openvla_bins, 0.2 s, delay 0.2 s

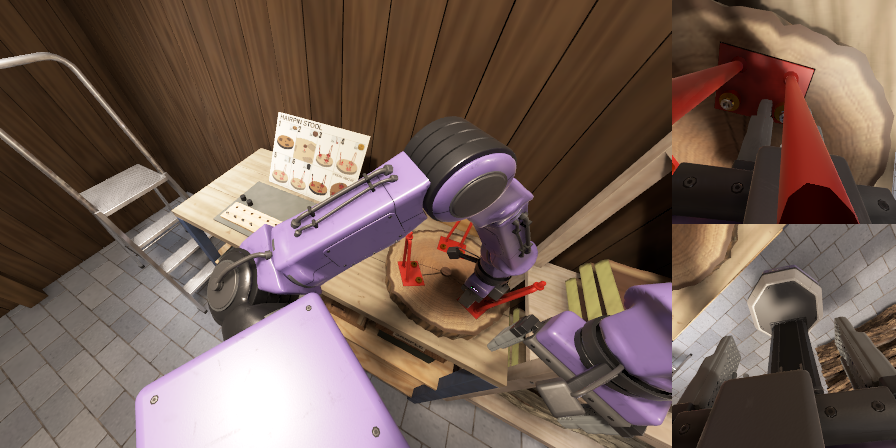R 283 220 323, 0 66 75, 53 64 -56, 94. L 364 204 615, 4 69 72, -80 45 -39, 24. Base. Head 58 49. Camera 665, 0 -66 -75

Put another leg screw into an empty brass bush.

128 128 128 128 128 128 255 107 101 112 129 107 108 66 128 128 128 128 128
